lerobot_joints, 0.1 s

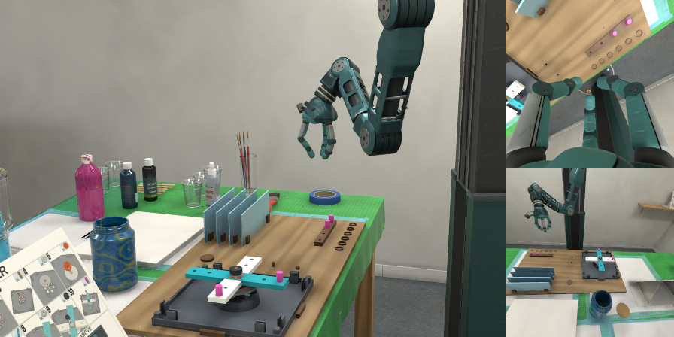R joints 70 13 117 43 -113 127, 263 -306 295, 0 0 -100, -99 -11 0, 28, tips 0 -22 152, 19 11 152, -19 11 152. Torso joints 833. Base. Camera 333 1608 753, 6 -97 -25, -100 -6 -3
{"j1.pos": 70.3, "j2.pos": 13.1, "j3.pos": 117.2, "j4.pos": 42.9, "j5.pos": -112.5, "j6.pos": 126.8, "grip.pos": 19, "thumb_x.pos": 0.0, "thumb_y.pos": -22.3, "thumb_z.pos": 152.1, "index_x.pos": 19.0, "index_y.pos": 11.0, "index_z.pos": 152.4, "middle_x.pos": -19.0, "middle_y.pos": 10.9, "middle_z.pos": 152.2, "t1.pos": 833.1, "forward.pos": 0.0, "left.pos": 0.0, "turn_left.pos": 0.0}

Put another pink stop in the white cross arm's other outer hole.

{"j1.pos": 74.5, "j2.pos": 19.3, "j3.pos": 108.5, "j4.pos": 42.2, "j5.pos": -111.3, "j6.pos": 123.8, "grip.pos": 19, "thumb_x.pos": 0.0, "thumb_y.pos": -22.4, "thumb_z.pos": 152.1, "index_x.pos": 18.8, "index_y.pos": 11.4, "index_z.pos": 152.3, "middle_x.pos": -19.3, "middle_y.pos": 10.7, "middle_z.pos": 152.1, "t1.pos": 833.2, "forward.pos": -0.1, "left.pos": 0.0, "turn_left.pos": 0.0}
